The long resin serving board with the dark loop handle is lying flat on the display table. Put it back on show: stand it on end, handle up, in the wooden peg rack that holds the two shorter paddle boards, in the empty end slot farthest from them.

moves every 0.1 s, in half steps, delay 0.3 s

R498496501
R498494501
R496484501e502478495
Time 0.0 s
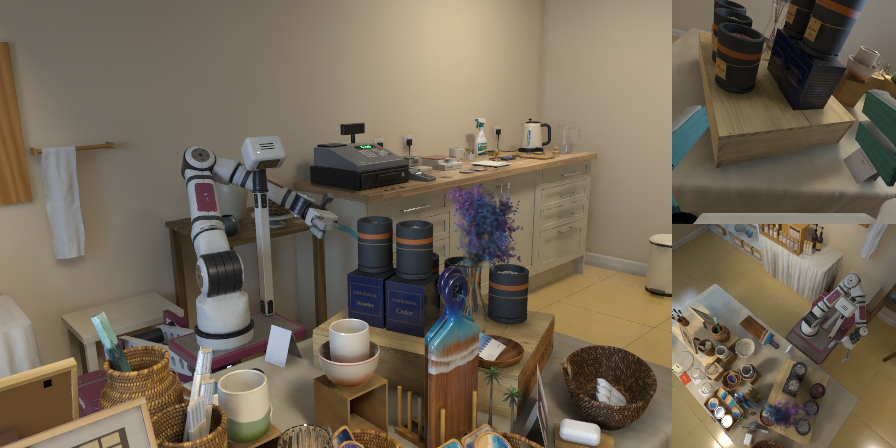C513 R501602649549519415421470447120e391554700

R496470501e507458495
R496458501e506448498
R496450501e505444496
R496446501e503444497
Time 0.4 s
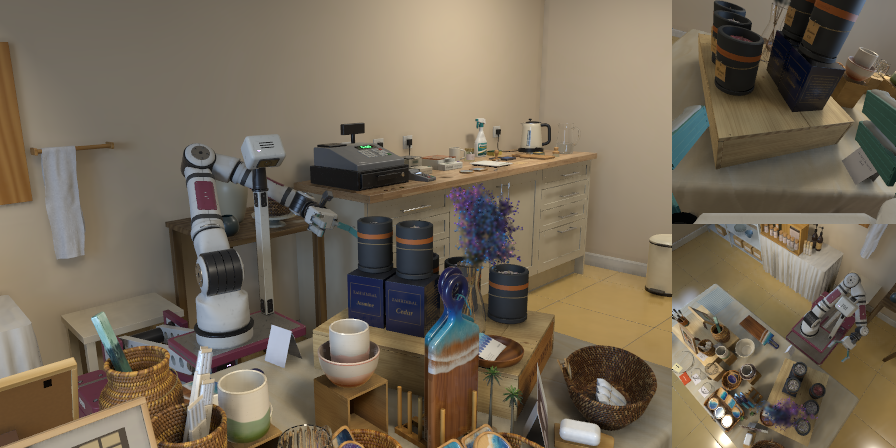C513 R501599649549519415421470447120e391552699

R498452501e503450503
R498456501e503456509
R498458501e502456512
R498454501e502452510
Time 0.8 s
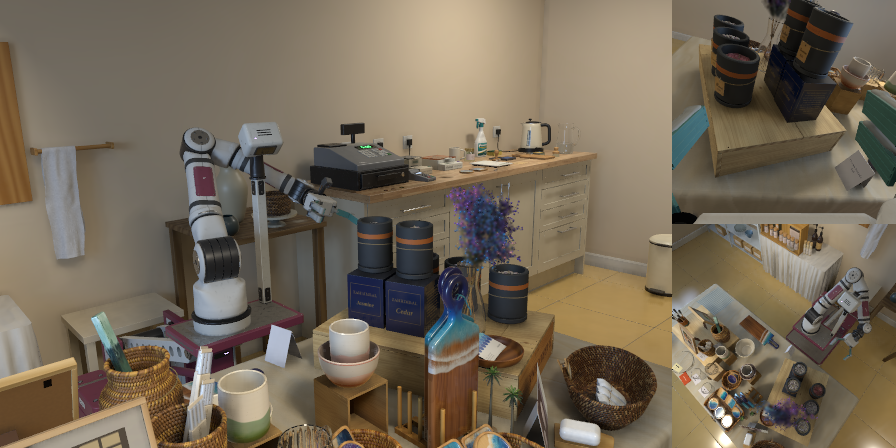C513 R501589650549519415421470447120e392540698

R497454499e502452510
R497456499e502456512
R498456501e500456513
R498456501e500456513
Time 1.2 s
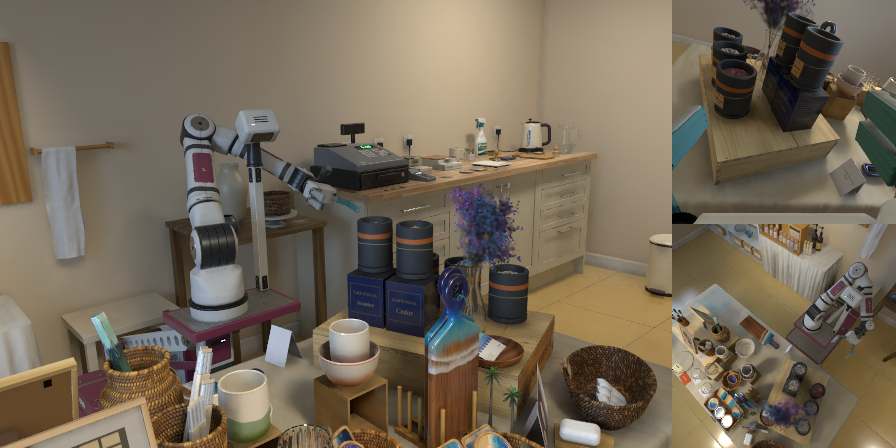C513 R501580650549519415421470447120e392529700

R497458499e502458516
R497458499e504456518
R499462498e507458519
R501470497e508466523
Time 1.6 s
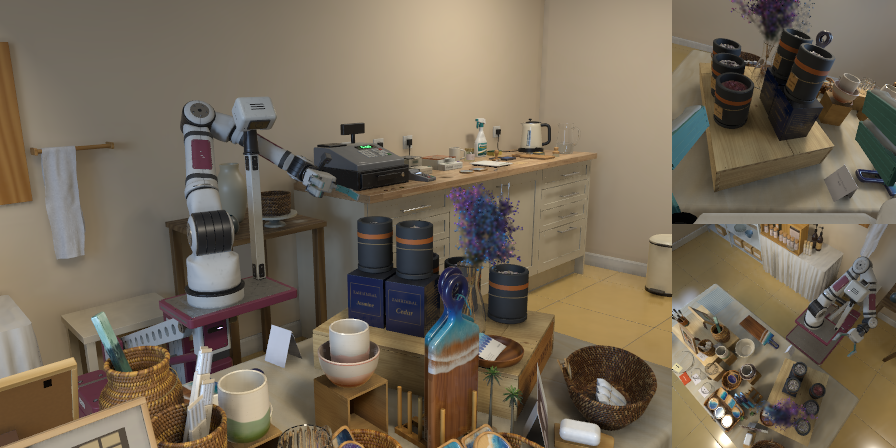C513 R501571650549519415421470447120e393519702

R501484497e507480514
R499494498e503494503
Re499500496
hold
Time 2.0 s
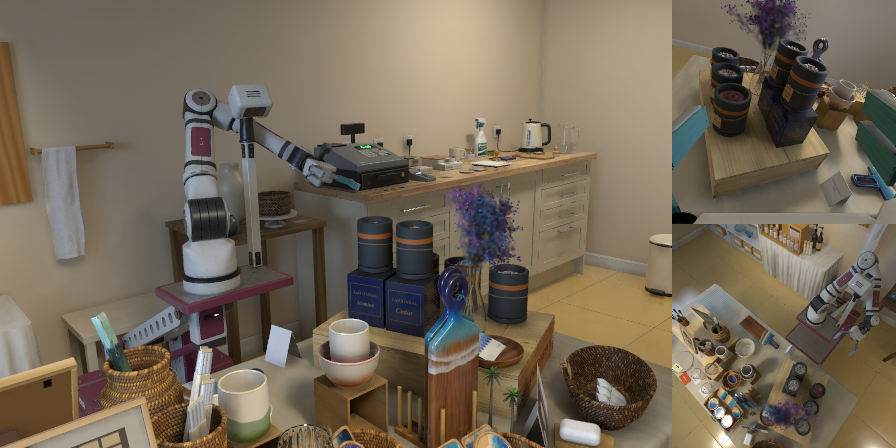C513 R501564649549519415421470447120e394510706

hold
R499480513499500496500
R500460530498498494500
R498438548497498491500
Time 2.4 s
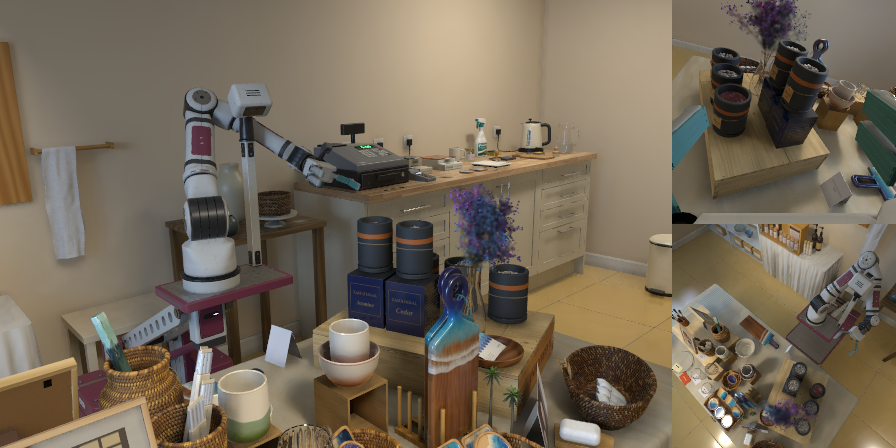C513 R501564649549519415421470447120e395510707

R496420559498498488500
R491402569500498487500
R486392571500498487500
R480384567502496489500
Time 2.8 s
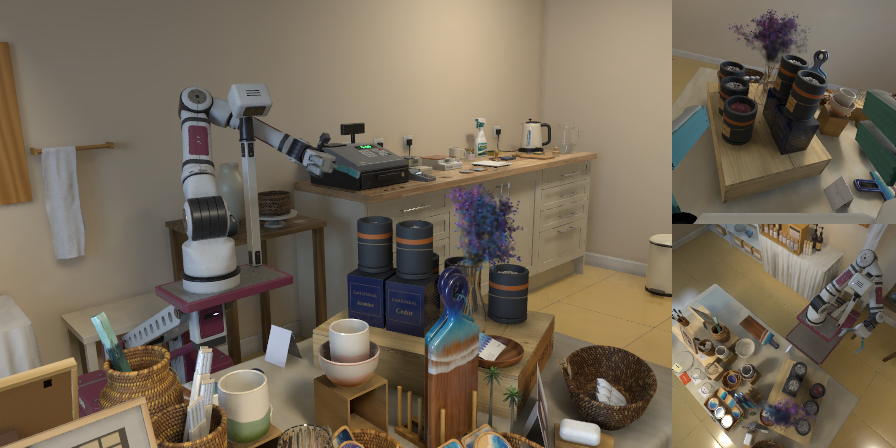C513 R502555657551515415420473447120e391509705

R476380556505496490500
R470374541509496490500
R469370526510494492500
R470370500511494494500
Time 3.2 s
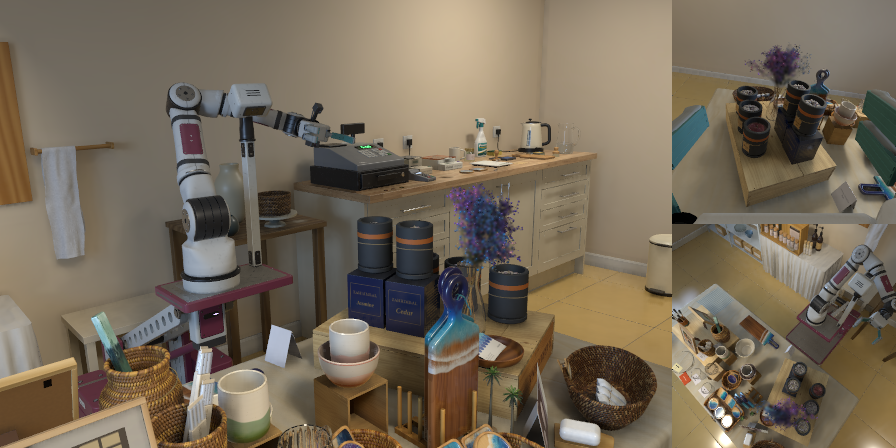C513 R499531672555513417420481444120e384506698

R473370478514494497500
R477384449513492501500e483474430
R482398421513490506500e478478429
R489424395510488509500e473486433
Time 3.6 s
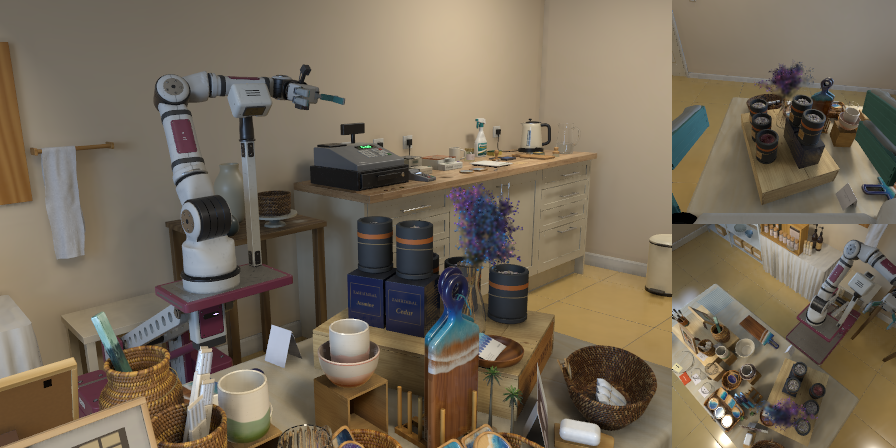C513 R493504675559518421421490439120e379500686

R494456379506488511500
R494490372502488510500
R491516371499488509500
R488538374497490510500
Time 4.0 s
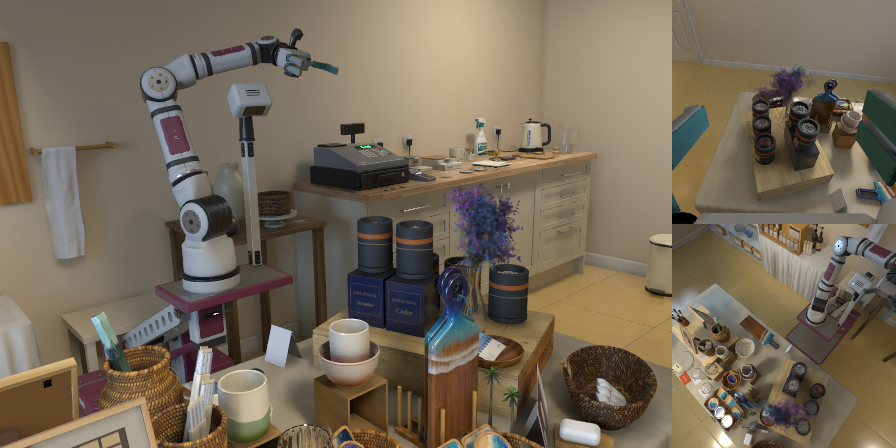C513 R490486657564529429428492432120e375495670

R486552381496490508500
R486564386496490508500
R487574394496490508500
R492584396495490510500
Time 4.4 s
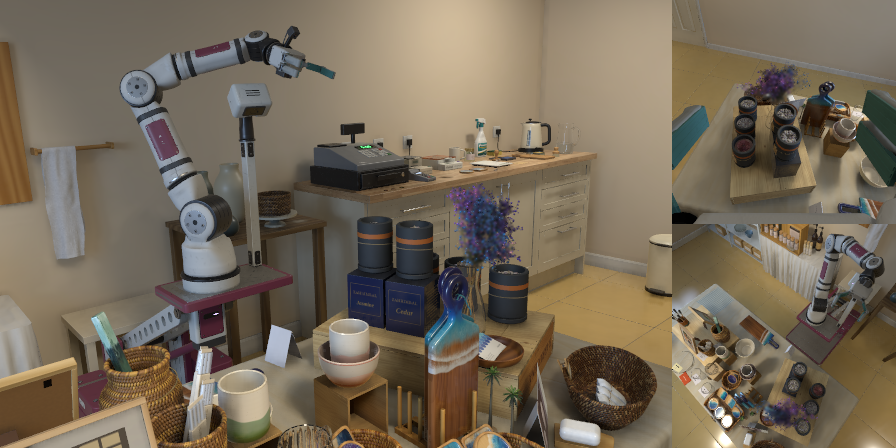C513 R489491630568534435435486425120e366496660

R494590402491490512460
R499594409490488514460
R504600413491486516460
R508606418492484518469
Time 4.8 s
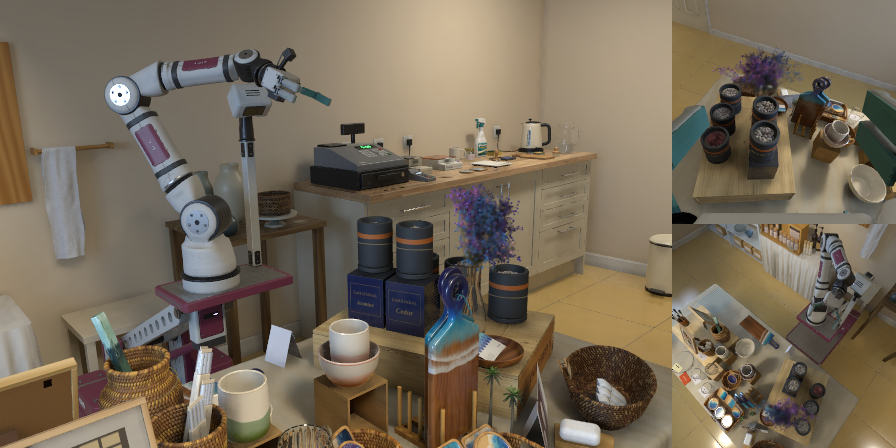C513 R487508606571537440443480421120e358499654

R509606426490482519500
R510612428490482521500
R507612433491482522500
R500614436492480524500
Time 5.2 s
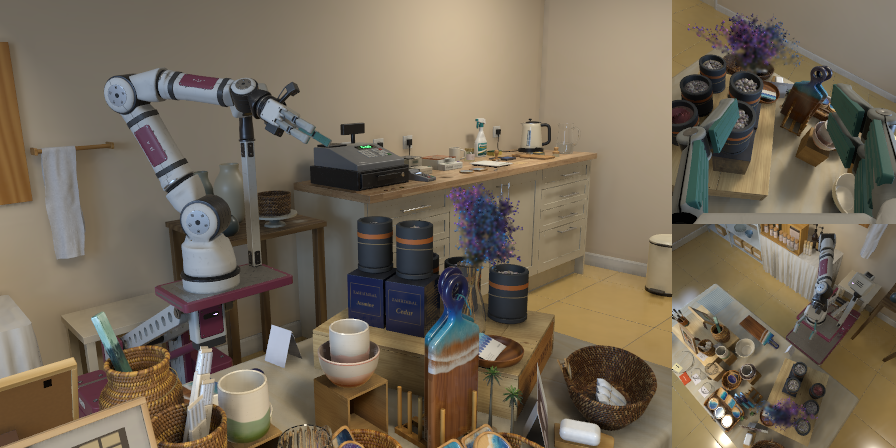C513 R488531588573542446456468416078e360498649

R492616439493482526500
R482616440493484528500
R473618444494484530500e615474481
R461618451495484532500
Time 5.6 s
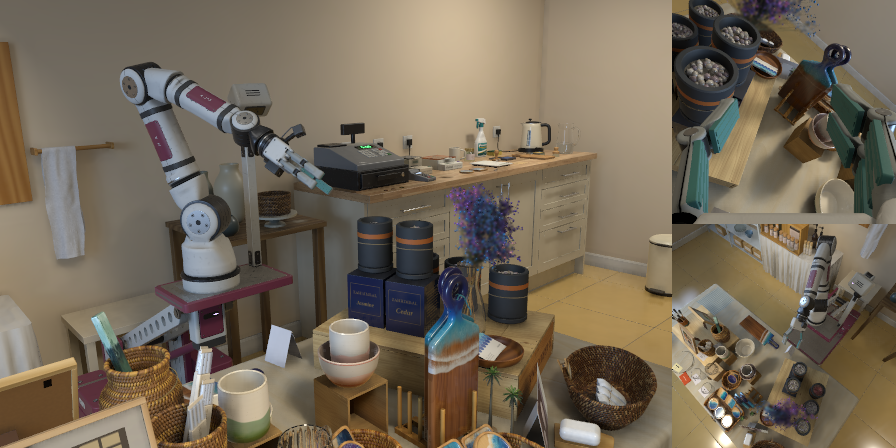C513 R490556573572551454475457413078e373491644

R451620454497484537500
R448614464498484541500
R445620471501486549500
R449618483504486552500
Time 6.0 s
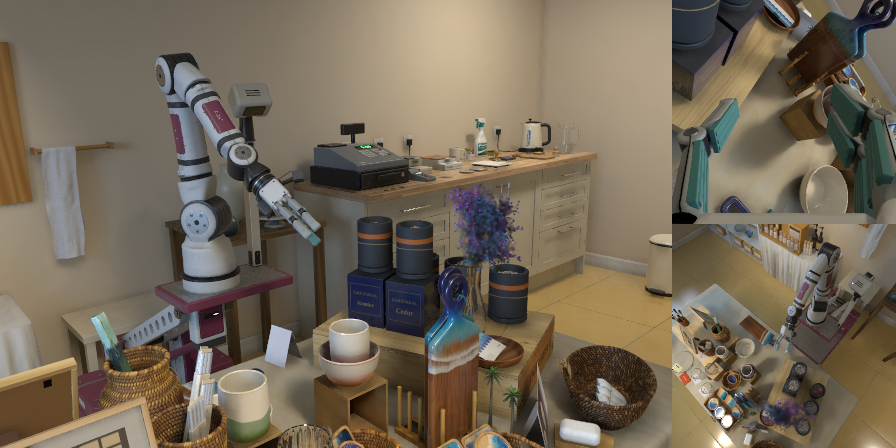C513 R483582562564565460497450413078e398486639

R452618490507484555500
R455614499507484555500e641546465
R457610505507486555500e647560478
R459600509505486556500e652576495
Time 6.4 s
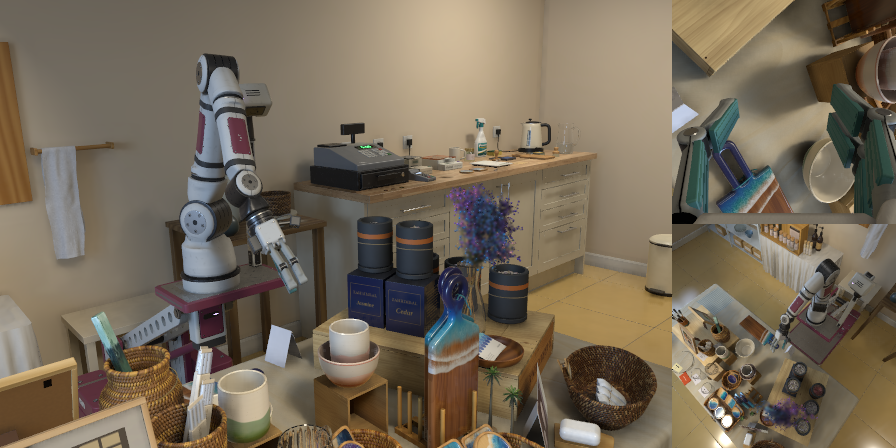C513 R472609556541586468526456414078e425488630

R455588510504488556500e650592515
R453570511500488558500
R456552508495490555500
R461530504493490550500e619618574
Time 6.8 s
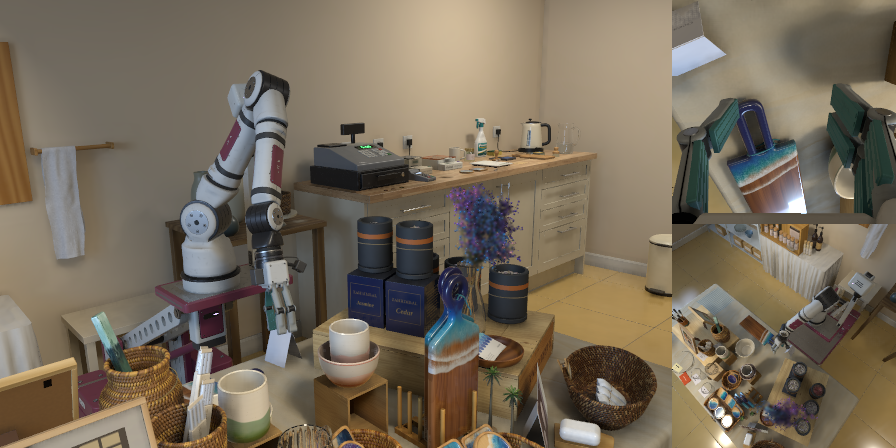C513 R462632557505597476550477417078e457501625

R470512498489492540500e591610575
R480498497490494529500e556582560
R488494496490496521500
R492494496495498510500
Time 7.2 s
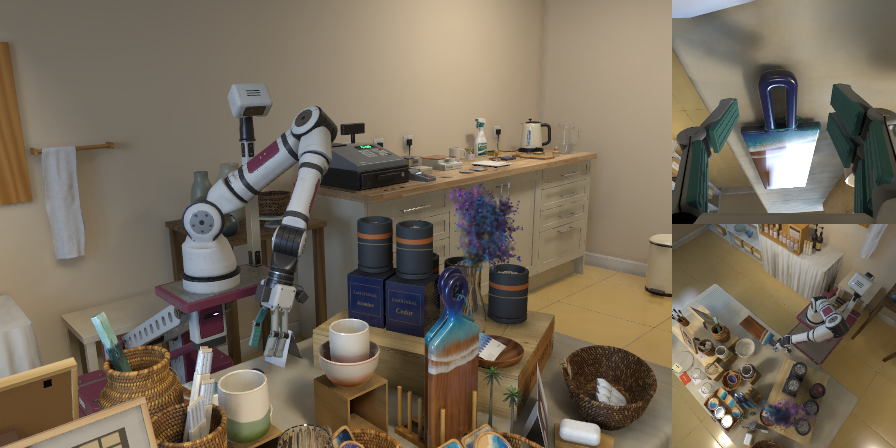C513 R453642558470591472562496421078e485525636

hold
hold
hold
hold
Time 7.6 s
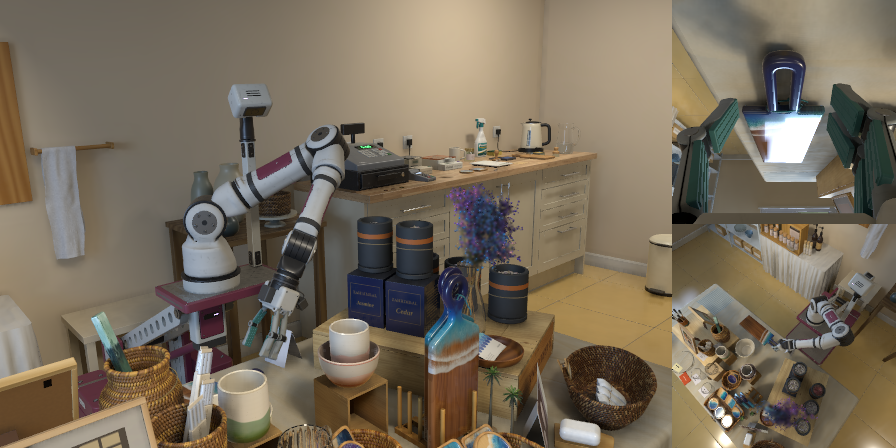C513 R451642557460585466564500423078e494538645

hold
R496496501
hold
R496496501
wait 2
R489502493
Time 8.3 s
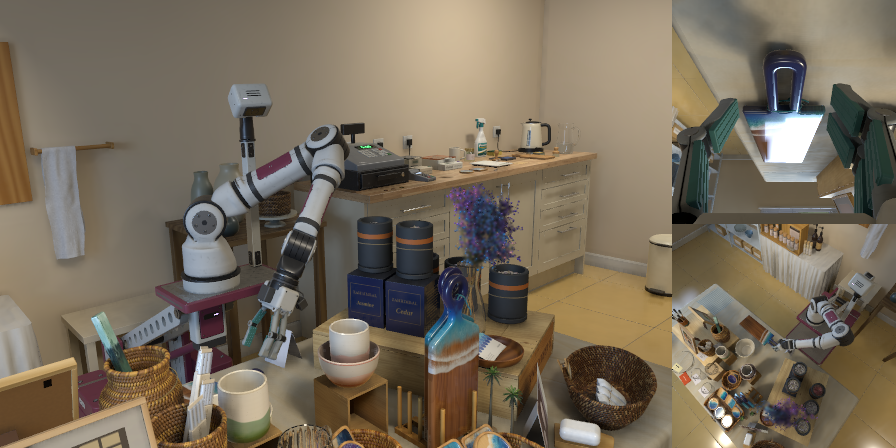C513 R450642557460585466564500423078e494537645

R479508484
R472516476
R469524473
R470532475500502500500
R473534480500502500486
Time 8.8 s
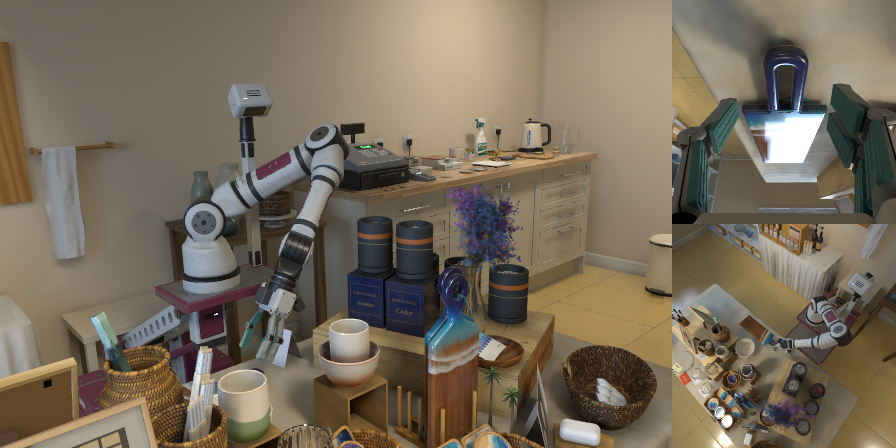C513 R448643555460585466564500423078e494537642

R483532487
R489526493
R492518496
R492512496
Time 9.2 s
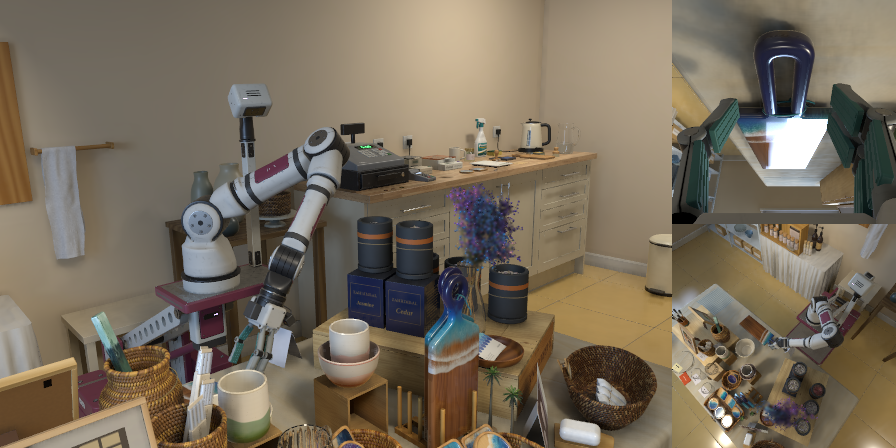C513 R443650550459585467563500422074e493539629

hold
hold
hold
R498496501500500500460
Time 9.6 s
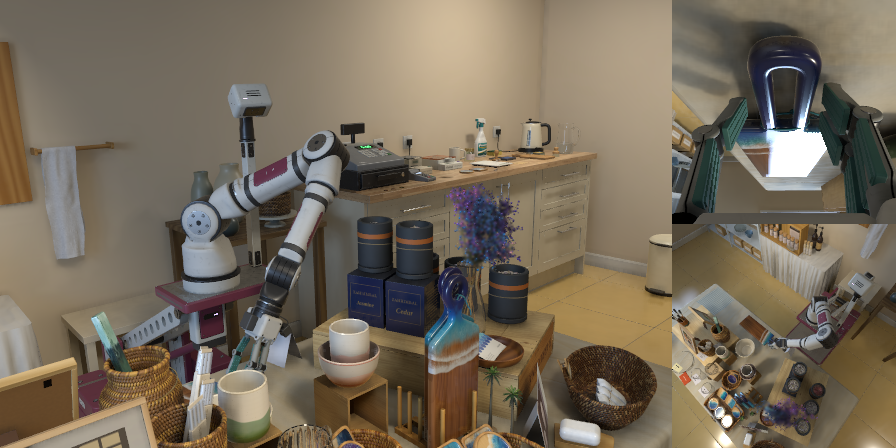C513 R441655548459585467563500422064e493540623

R498498501500500500460
R498498501500500500460
R498498501500500500460
R498498501500500500490
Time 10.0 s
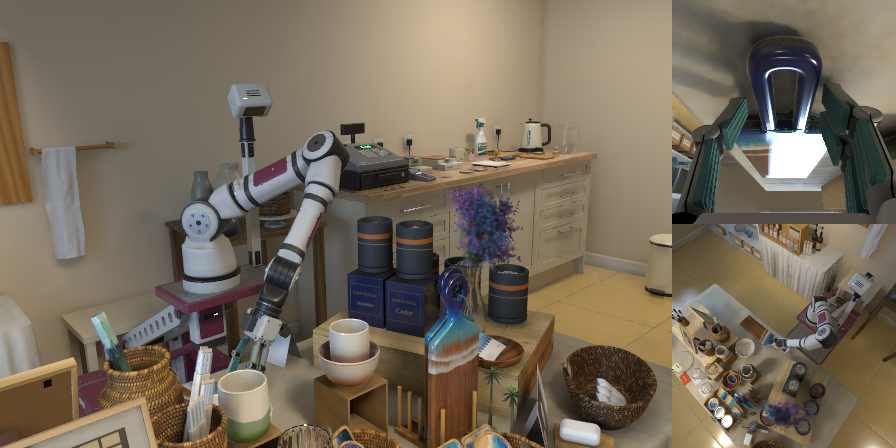C513 R441655548459585467563500422061e493540623

R498498501500500500490
R498498501500500500490
hold
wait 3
R497478499502500495500
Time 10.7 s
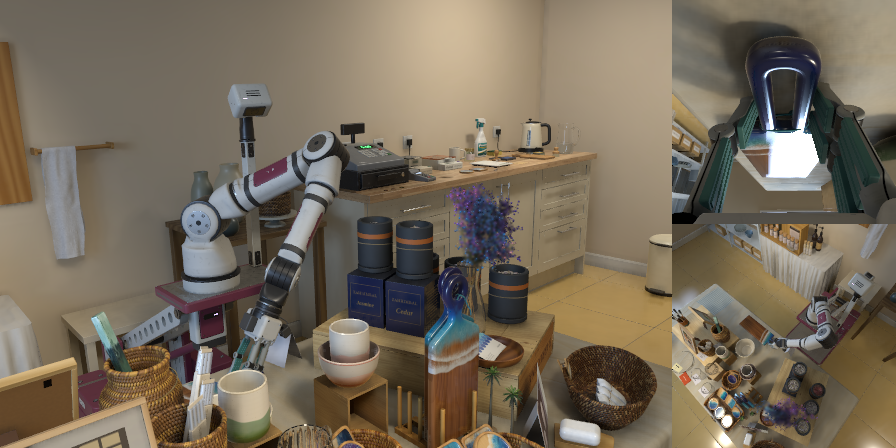C513 R441655548459585467563500422046e493540623

R495458498507500491500
R491432493512500485500
R486416490515500482500
R480404486518500479500
R476396481517500477500e419418487
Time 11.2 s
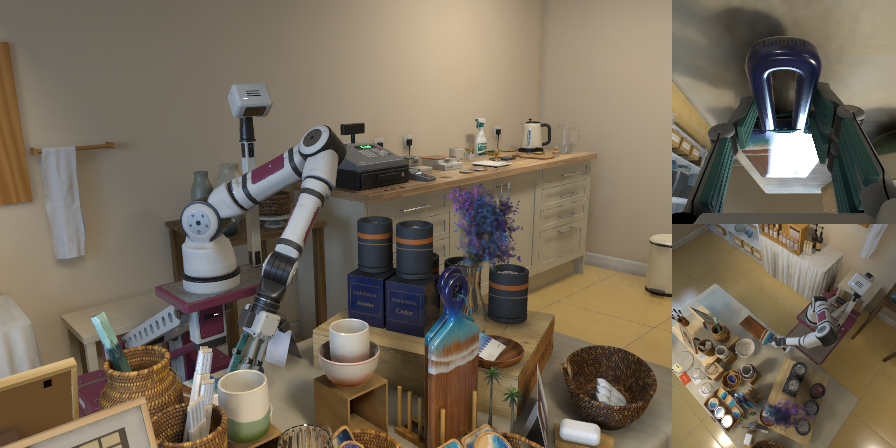C513 R440652548462587469563500422046e490535622

R473396478519500476500
R470398475519500476500
R464400473519500476500
R462402471519500476500
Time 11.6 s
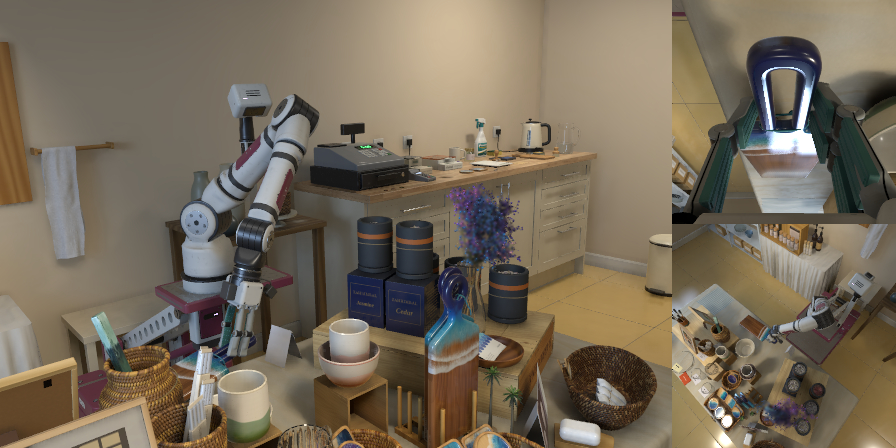C513 R437632545477596482563500423046e472515618

R459402470519500476500
R459402470520500473500e442486457
R462402473522500473500
R468402476523502470500
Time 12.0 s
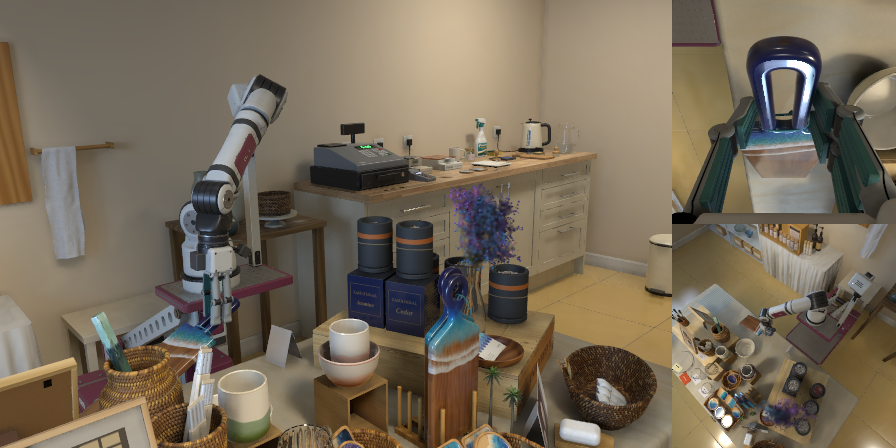C513 R430612540497600498563500423047e454503612

R473402480525500470500
R477400483525500470500
R486410486523506470500
R493426488521514471500
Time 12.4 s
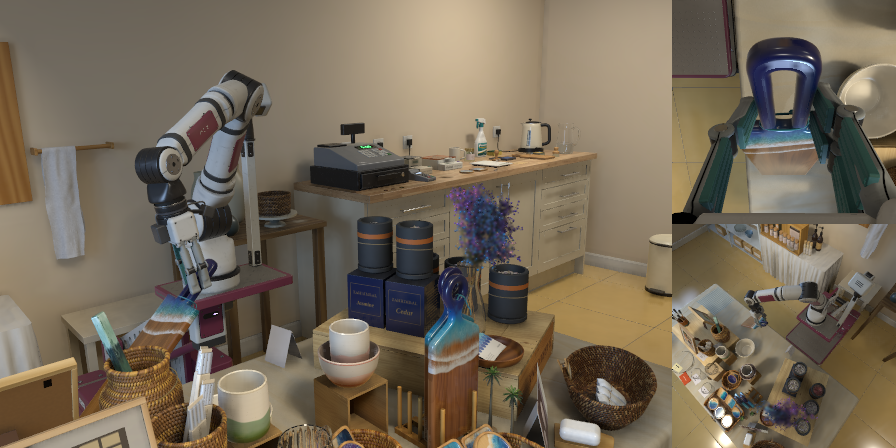C513 R423591533518597515563500422047e441502601

R497448492519520472500e445508467
R495466498518524472500e437496485
R492468503513530476500e439486503
R492462507510534479500e454478521
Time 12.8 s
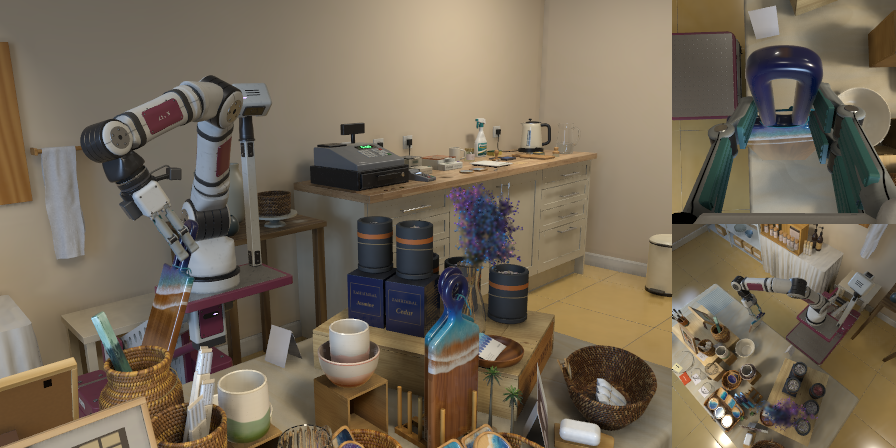C513 R419572529541586530559500419047e431505589

R492452514505538483500
R491446516502538489500
R493444515502534493500
R495446510501530497500
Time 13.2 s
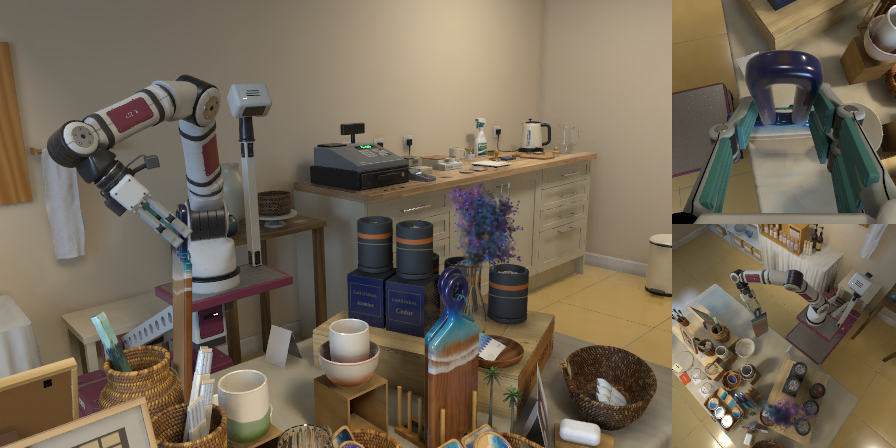C513 R418565529562573528540501409047e418503589

R496456508499524498500
R498468505499516498500
R500482504501508497500
hold
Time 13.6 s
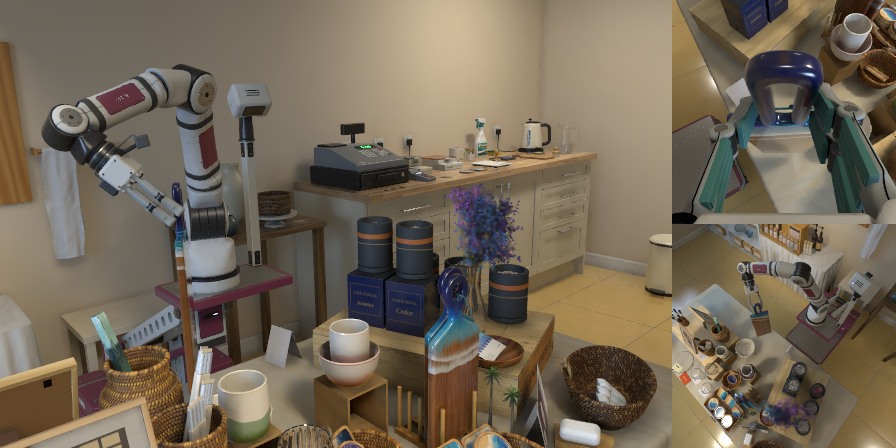C513 R417555532572569511515501401046e415496600

hold
hold
hold
R500494504
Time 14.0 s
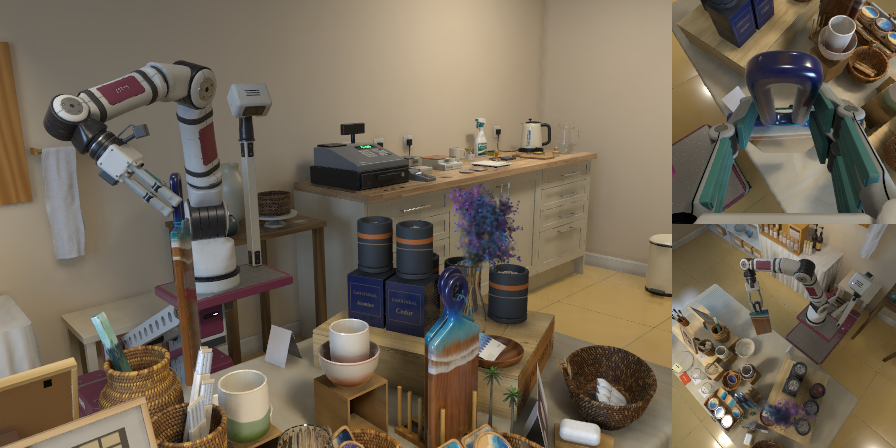C513 R417551532573568506507501400046e414494604

hold
R501492504
hold
R499494503
hold
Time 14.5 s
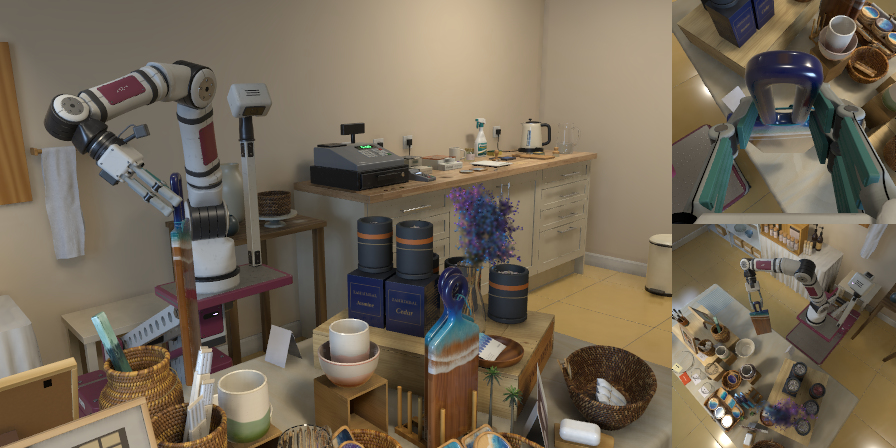C513 R417551533573568506507501400046e414494604

R504488500
R516478498499504498500
R531464497497506499500
R543450495497508499500
R556438490499514498500
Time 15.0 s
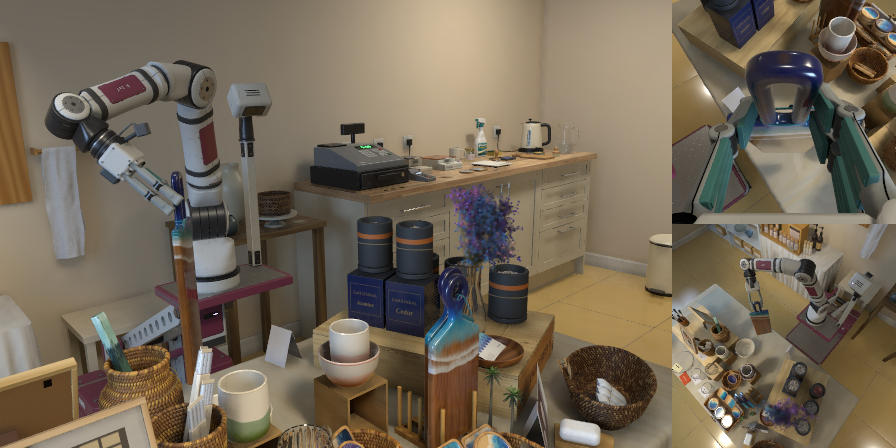C513 R418550532573568506507501400046e414494604

R568426488499518498500
R574420488497520497500
R579418488497524497500
R579420488499526496500
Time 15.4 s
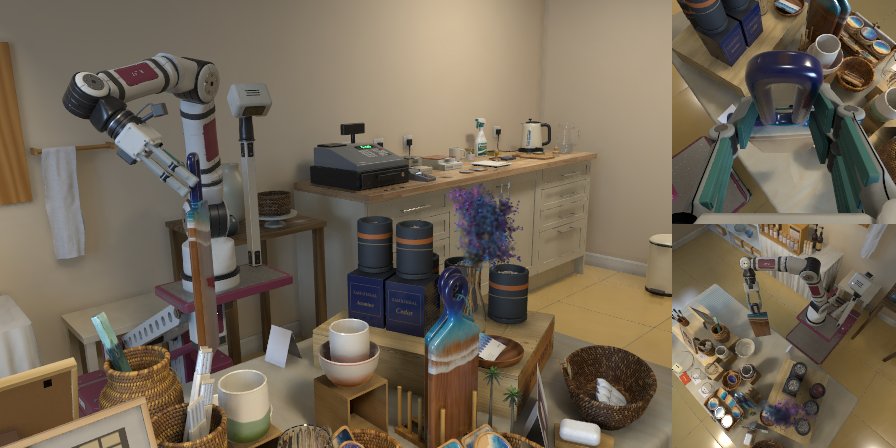C513 R429540530573568499499501400046e415491611

R581422487499528496500
R584428484496528495500
R590434484496528495500
R593440485498530494500
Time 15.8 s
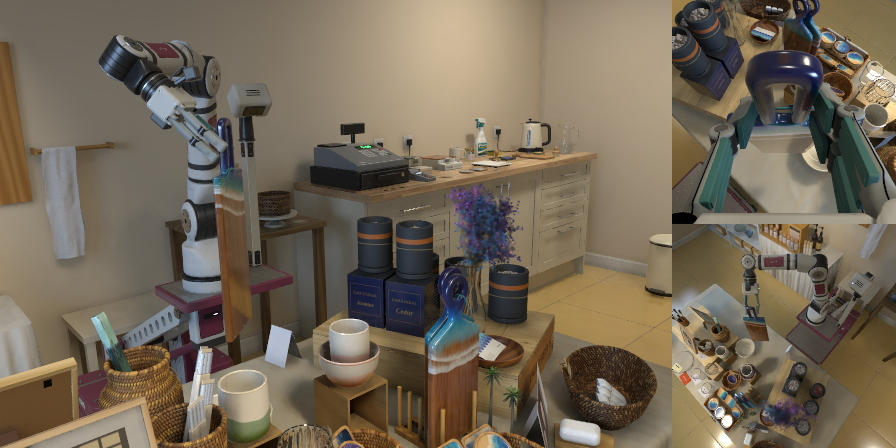C513 R446523527572568486481500402046e415488620

R595446486498532494500
R598454489497534492500
R602466492496536489500
R604476498493534488500
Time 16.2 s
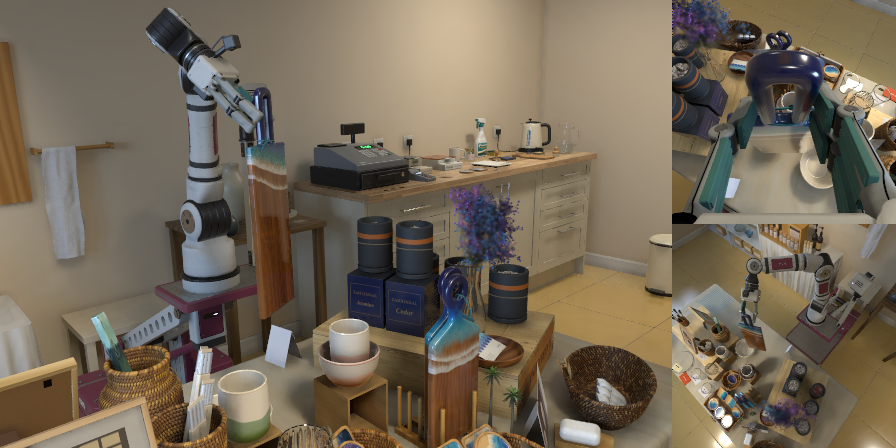C513 R466511523568567470460500409046e415487626

R608486503493532488500
R608494505494528489500
R606498504492524490500
R604506500493520492500e573514503
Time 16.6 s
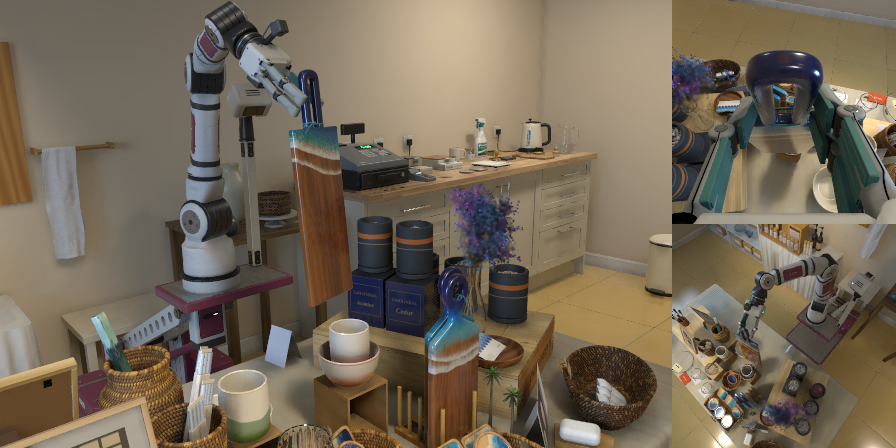C513 R489505521562561450437499422046e417487630

R605518496496516495500e599524504
R593538493497510497500e600528506
R567562486e584528508
R543582489e565524510
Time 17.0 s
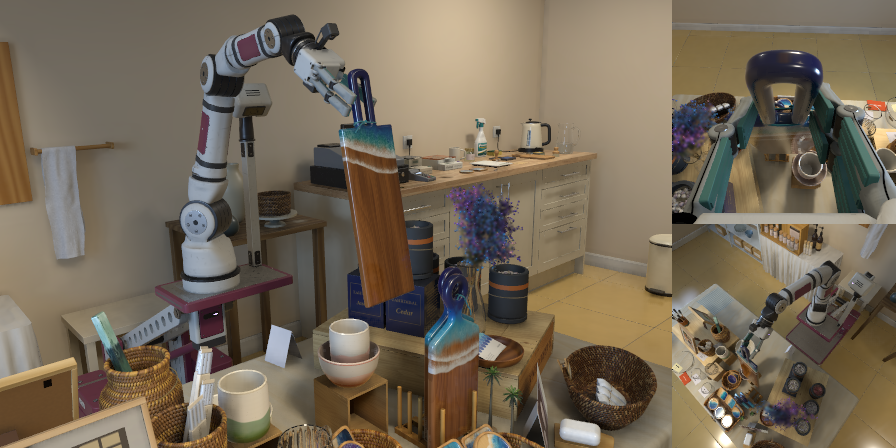C513 R513507521556555437425501434046e428489631

R520596491e545518511
R504590492
R495578493
R494558496
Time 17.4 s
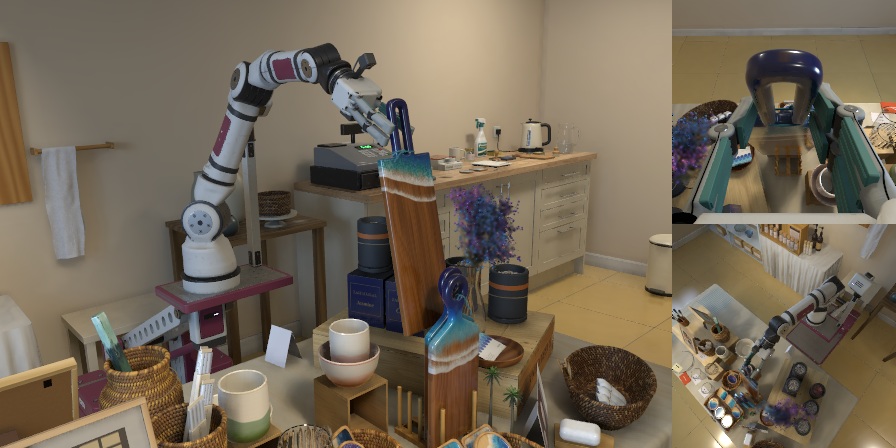C513 R527522518554553435423501436046e447495632

R498538501
R498520501
R496504501
hold
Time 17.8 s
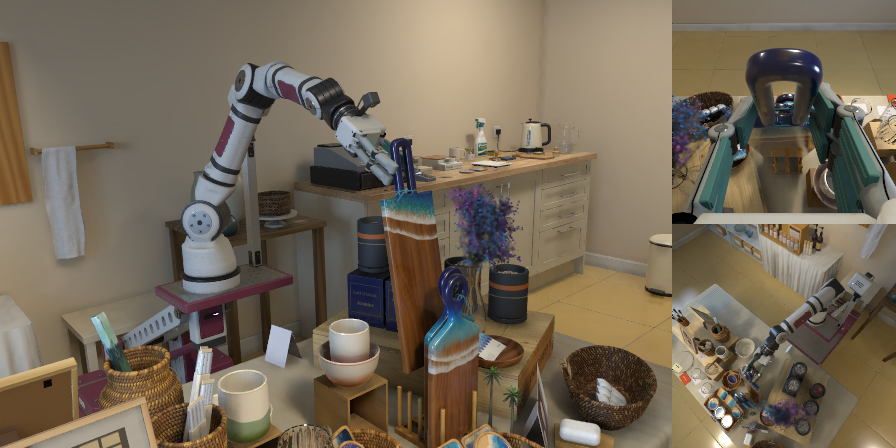C513 R528539517554553435423501437046e450496632

hold
hold
R498494501497500499500
R496494501
